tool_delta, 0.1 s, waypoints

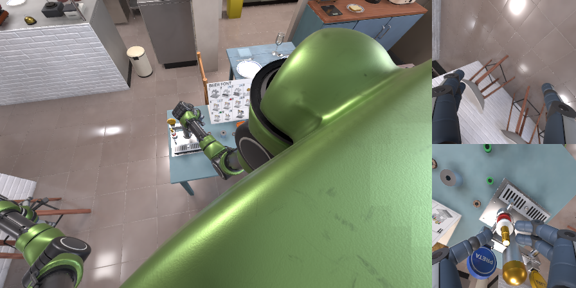R -124 846 544, -3 100 -1, -64 -3 -77, 32, tips 0 -25 130, 12 24 131, -12 24 131. L -780 772 48, -44 88 18, 64 45 -63, 126, tips 0 75 145, 12 -74 147, -12 -74 147. Base. Head -48 63. Camera 1816, 0 89 45, 100 0 0

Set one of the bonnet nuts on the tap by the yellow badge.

R500501474499499502499t500500500i500500500m500500500 L500500501500500500500 B501500500 E501500
